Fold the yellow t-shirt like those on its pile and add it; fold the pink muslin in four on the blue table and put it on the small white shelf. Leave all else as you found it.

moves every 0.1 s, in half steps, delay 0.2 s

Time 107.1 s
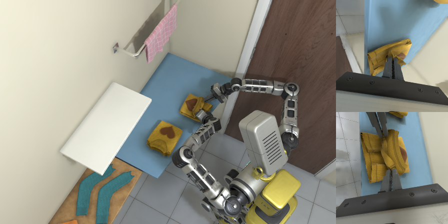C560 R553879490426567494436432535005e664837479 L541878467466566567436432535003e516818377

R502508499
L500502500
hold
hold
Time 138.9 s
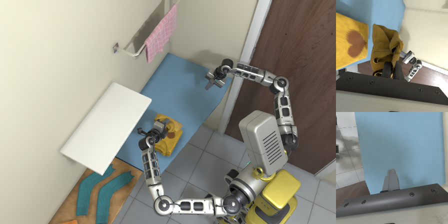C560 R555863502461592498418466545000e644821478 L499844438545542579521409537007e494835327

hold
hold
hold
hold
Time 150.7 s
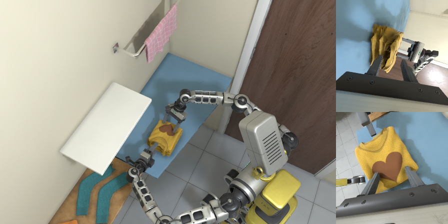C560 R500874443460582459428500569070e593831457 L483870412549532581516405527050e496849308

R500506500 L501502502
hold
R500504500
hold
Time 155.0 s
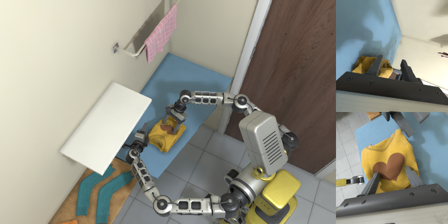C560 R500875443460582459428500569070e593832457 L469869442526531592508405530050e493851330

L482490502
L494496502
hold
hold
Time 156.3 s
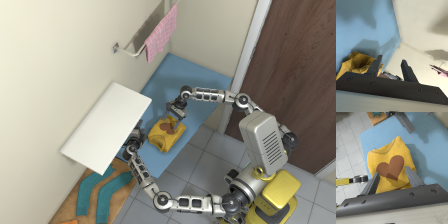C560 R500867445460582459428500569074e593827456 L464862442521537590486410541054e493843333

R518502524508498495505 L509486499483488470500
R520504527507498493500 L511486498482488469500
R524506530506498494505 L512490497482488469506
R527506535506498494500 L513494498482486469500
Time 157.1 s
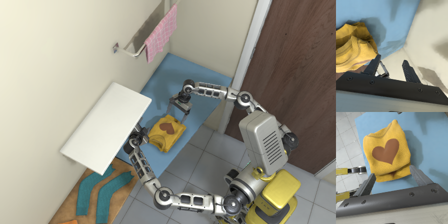C560 R509867455468588465426500567094e596826458 L469857441524550583443438554060e494834335

R529510533504498495500 L533504495477478479500
R525512531504498495500 L538504496477480479500e509462496
R522512526 L540506495477482479500e510462501
R513506516 L543506496480482480500
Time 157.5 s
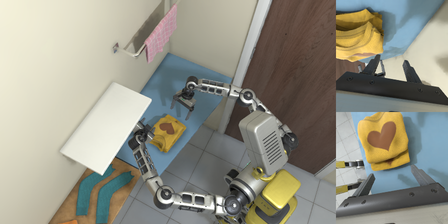C560 R515869463472590468425500566100e600826462 L474858441521560577426458553063e495828334

R503502505502500499500 L544506495480482480507
L544506495481484482500
L543506496482486483500
L540506495483486485500
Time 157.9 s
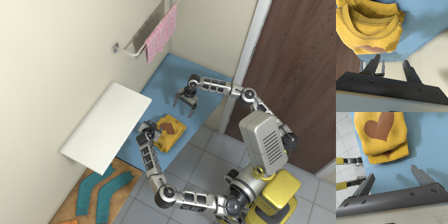C560 R518871467473591469424500565100e602826463 L483859440521568570414478547070e497820334

L538504496484486487500
L536506496487488487500
L529506497489492490500
L518502498494496494500
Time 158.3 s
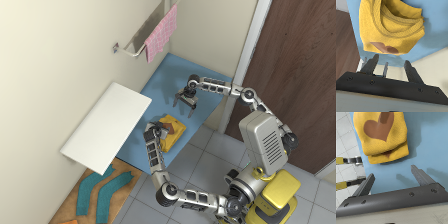C560 R518871467474591469424500565100e602826463 L492860439522575563408494539070e499815335

L507500500
hold
hold
hold
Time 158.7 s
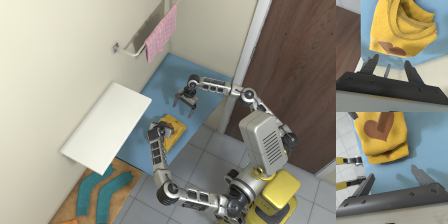C560 R518871467474591469424500565100e602826463 L496861438522577560406500535070e500813335

hold
R502500499 L502500499 B501500500
R505500497 L504500495 B503500500
R507500493 L507500493 B505500500
R509500492 L508500490 B507500500
R512500490 L510500489 B508500500
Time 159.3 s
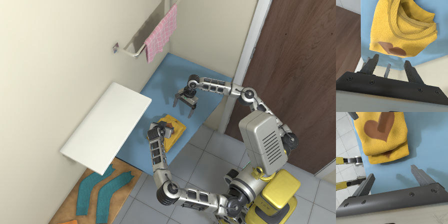C560 R518871467474591469424500565100e602826464 L496861438523577560407500536070e499813335

R513500487 L513500487 B509500500
R516500485 L516500485 B511500500
R517500482 L518500481e505488482 B513500500
R518500481 L518500481 B514500500
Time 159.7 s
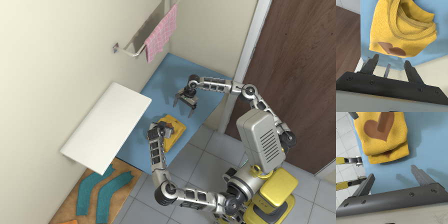C560 R518871467474591469424500565100e603824469 L496861438523577560406500535070e497813335

R522500479e524486511 L520498480 B514500501
R523500477e525484510 L522500479 B515500501
R523500477 L522500476 B516500500
R522500476 L523500477 B517500500
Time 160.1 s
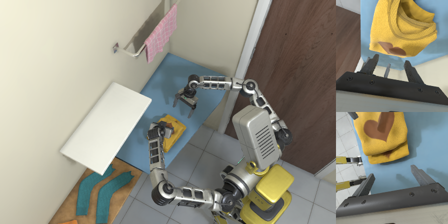C560 R518871466474591470424500565100e604822475 L496861438522577560406500535070e494811334

R523500477 L525500476 B517500500
R522500476 L524500475 B516500500
R523500477 L522500476 B516500500
R523498477 L522500479 B516500500
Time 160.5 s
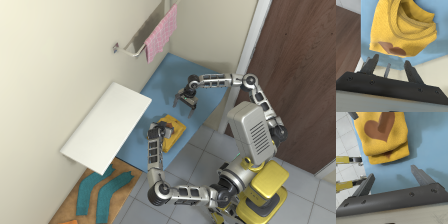C560 R518871466473591470424500565100e605820483 L496861438522576560406500535070e490810334

R520500480 L520500480 B515500500
R520500480 L520502480 B514500500
R518500481 L520500480 B513500500
R515500483 L518500483 B512500500
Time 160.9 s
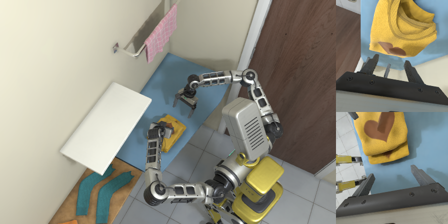C560 R518871467474591469424500565100e605818489 L496861438522577560406500535070e486810334

R515500486 L515500486 B510500501
R513500487 L511500488 B509500501
R510500489 L510500489 B507500500
R507500493 L507500493 B505500500
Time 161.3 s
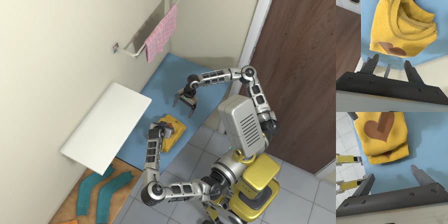C560 R518871466474591469424500565100e604817493 L496861438522577560406500535070e483810333

R507500496 L506500494 B504500500
hold
L500500500
hold
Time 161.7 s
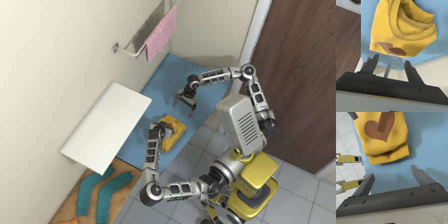C560 R518871466474591469424500565100e604817495 L496861438522577560406500535070e482810333

hold
hold
R499506498 L504502507502504499500
R496514498502498499494 L509504513503510498500
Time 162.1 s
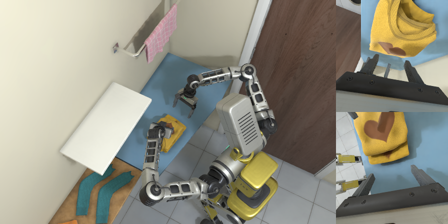C560 R518871466474591469424500565100e604817495 L496861438522577560406500535070e482810333

R494522499503496498500 L510508519505514497500
R494524499503496498492 L510514519508516497500
R495526496 L511522517508516497500
R497528495502496499500 L509530513505514497500
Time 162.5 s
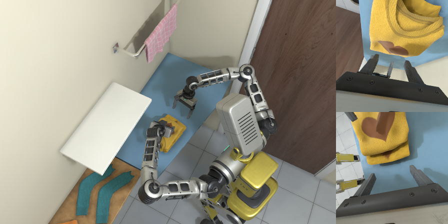C560 R517874466475592470423500564090e602818495 L498862441528575560409500542070e480812336

R497530495 L505536508503512498500
R495530496 L502538503502510499500
R497528495 L501532502
R498524497 L501524502
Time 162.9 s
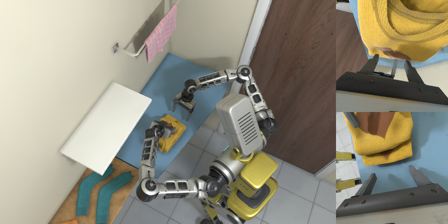C560 R516880465476593471422500562090e600820495 L499869444536572560414500551070e477817339

R498520497 L500516500
R498518497 L500514500
R495512492 L500510500
R491506487 L500506500
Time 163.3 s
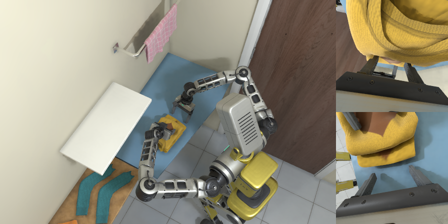C560 R516885465476593470422500562090e598823496 L499874444537572559415500552070e476819341

R491502487
R492502488
R492500491
R493500493500496500500
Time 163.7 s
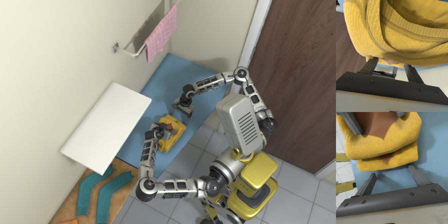C560 R514887462476593471422500562090e596823495 L499874444537572559415500552070e476820341

R493500493
R495500492499496498500
R495500492500494500500
R493500490500494500500
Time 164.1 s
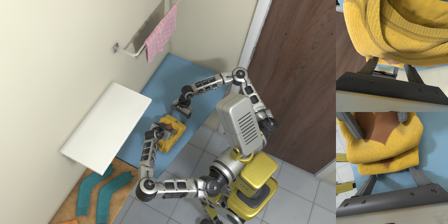C560 R513887460477593470421500561090e595824494 L499875444537572559415500552070e476820341

R492500491500494500500
R492500488500494500500
R493500490500494500500
R493500490500494500500
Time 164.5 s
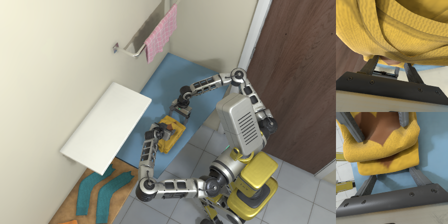C560 R511887459478593470419500558090e593824493 L499875444537572559415500552070e476820341

R492498488498494501500
R493498490498494501500
R496498493
hold
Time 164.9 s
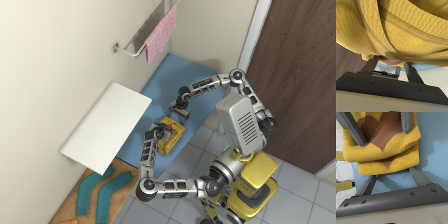C560 R510887458479593469417500556090e591824492 L499875444537572559415500552070e476820341

hold
hold
hold
hold
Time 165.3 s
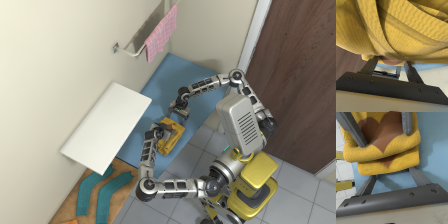C560 R510887457480593468416500555090e590825492 L499875444537572559415500552070e476820341

hold
hold
hold
hold
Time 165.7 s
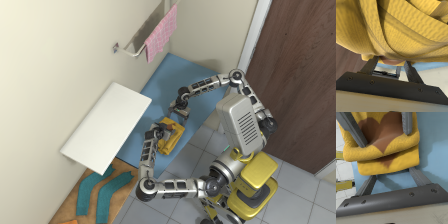C560 R510887457480593468416500555090e590825492 L499875444536572559415500552070e476820341

hold
hold
R499500498
hold
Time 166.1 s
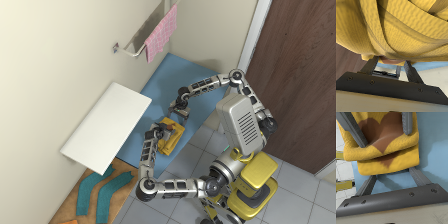C560 R510887457480593468416500555090e590825492 L499875444536572559415500552070e476820341

hold
hold
hold
hold
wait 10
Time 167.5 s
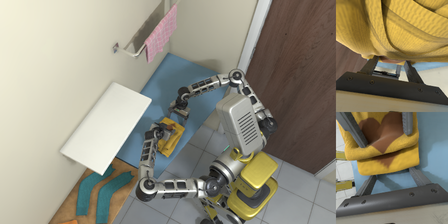C560 R510887457480593468416500555090e590825492 L499875444536572559415500552070e476820341

hold
hold
hold
hold
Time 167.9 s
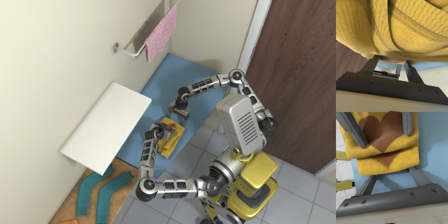C560 R510887457480593468416500555090e590825492 L499875444536572559415500552070e476820341

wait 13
R498498497500498500500 L502502499500498500500
R496498493500496500500 L501502497500496500500
R493500490500494500500 L501502497500494500500
R492500491 L501502497500494500500
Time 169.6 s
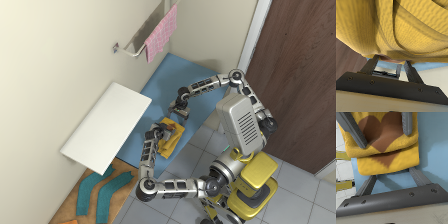C560 R510887457480593468416500554090e590825492 L499875444536572559415500552070e476820341

R493500493500496500500 L501502497500496500500
R493498493500496500500 L501502497500496500500e498506494
R495498492500496500500 L501502497500494500500e497510492
R493500490499496503500 L501502497500494500500e498508494
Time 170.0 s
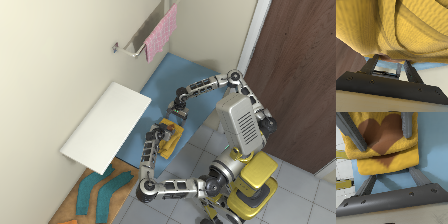C560 R508887455481593468414500551090e588825491 L499875443533572561412500548070e477819339

R493500490499496503500 L501502497500494500500
R493498493500496500500 L499502498499494498500
R493498493500496500500 L498502497499494498500
R492498491500496500500 L499502496500496500500e500506493
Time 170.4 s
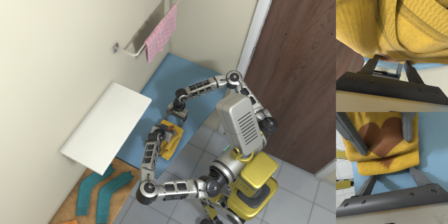C560 R507887454481593468413500549090e586826490 L499875442530572562410500544070e477820337

R493498490498496501500 L501502497500496500500e498510494
R495498492498496501500 L501502497500496500500e499506496
R495500496 Le499504498
L500502500500498500500
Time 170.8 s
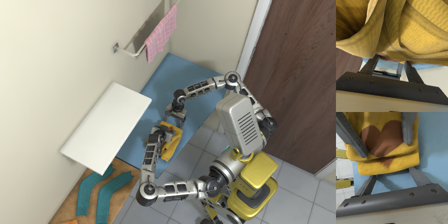C560 R505887452483593467411500546090e584826489 L499875441528572563409500541070e477821336

R500500500 L501502502
hold
hold
hold
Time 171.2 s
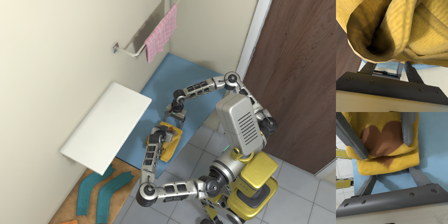C560 R505887451483593466411500546090e584826489 L499875441527572564408500540070e477821336

hold
hold
hold
hold
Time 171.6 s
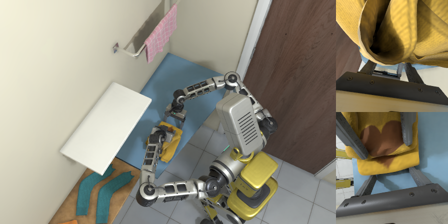C560 R505887451483593466411500546090e584826489 L499875441527572564408500540070e477821336

hold
hold
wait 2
R504498509 L500486500
R509496518 L499472498
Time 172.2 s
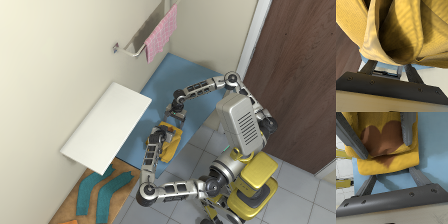C560 R505887452483593466411500546090e584826489 L499875441527572564408500540070e477821336

R514494525e517490508 L498462497
R516490525e517490508 L496460493
R514486525 L493462490500498500500
R514482522498500501500 L490468485498494501500
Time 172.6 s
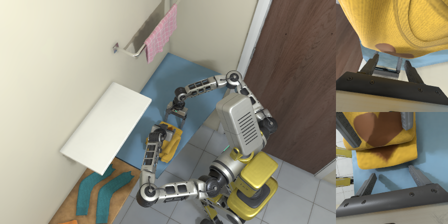C560 R507886455483593466411500546090e586825490 L499870441528572564408500540070e477820335

R514476522497502502500 L485472477498490501500
R514470522495502503500 L482474469497490499500
R510464519 L476478460497490499500
R510462515496502501500 L473482455498490501500
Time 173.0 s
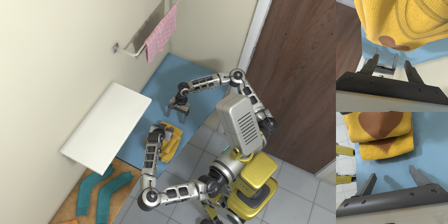C560 R510881460481592465412500547090e591824492 L496862436524573565406500535070e479819330

R508460512496502501500 L471488452498492501500
R507462510 L471492452497492499500e515518454
R504466507498500501500 L471494457497492499500e514520462
R504470502 L478496462498494501500e509528470
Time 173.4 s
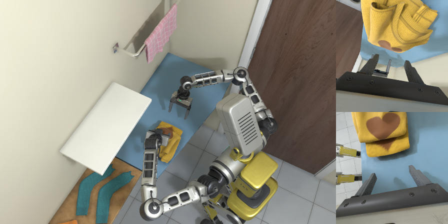C560 R512873464480590462412500547090e595822494 L490858427519573565404500529070e481823320

R503482501498500501500 L486500478
hold
hold
hold
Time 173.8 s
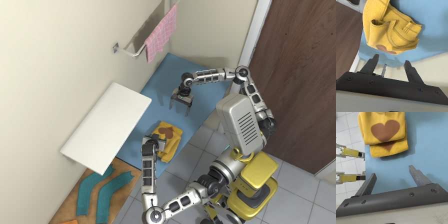C560 R513868464479590462412500548090e596820494 L486858420517574565403500525070e484828314

hold
R498498497501508497500 L498502494496500501500
R496494493501514494495 L495504489494500502500
R495492492500518493500 L493504486492500503500
R496490491501520490500 L492504484491500504500
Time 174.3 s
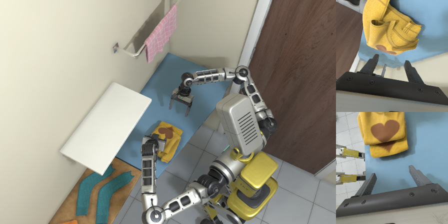C560 R513868464479590462413500549090e596820494 L486858420517575564403500525070e483828314

R496490491501524490500 L491506482488500503500
R494490487501526490492 L491508479486500504500
R494492487501526487500 L490508478486500504500
R493492486501528487496 L489508476485500503500
